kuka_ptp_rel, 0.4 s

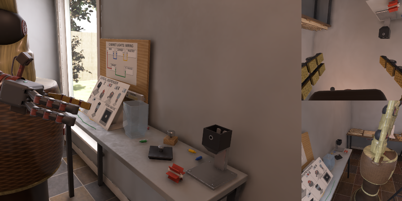R joints 92 13 48 125 105 76 -14, 278 -341 343, 93 -26 -27, 23 96 -14, 131. Torso joints 410. Camera 281 -881 511, 28 93 -25, 96 -28 5

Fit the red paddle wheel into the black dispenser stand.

PTP_REL {A1 -15.38, A2 -10.66, A3 -4.39, A4 3.15, A5 12.38, A6 -18.55, A7 -6.77}
GRIP(78.4)
